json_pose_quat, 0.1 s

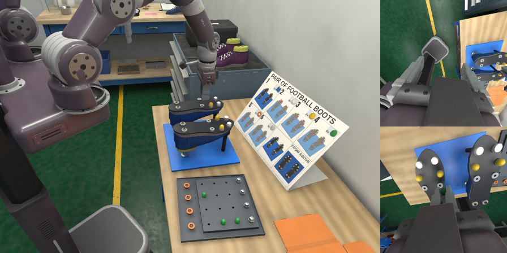R 524 -211 216, 0 -1 -100, -58 -82 0, 14. L 370 138 391, 0 0 -100, 57 -82 0, 94. Base. Camera -140 -749 724, 58 53 -62, 69 -72 3
{"right": {"position": [0.524, -0.211, 0.216], "rotation": [0.003, 0.953, -0.303, 0.002], "gripper": 0.014}, "left": {"position": [0.370, 0.138, 0.391], "rotation": [0.000, -0.954, -0.299, 0.000], "gripper": 0.094}, "base": [0.000, 0.000, 0.000]}

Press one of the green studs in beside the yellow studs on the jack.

{"right": {"position": [0.548, -0.169, 0.211], "rotation": [-0.001, 0.953, -0.302, 0.003], "gripper": 0.000}, "left": {"rotation": [0.000, -0.954, -0.300, 0.000]}}
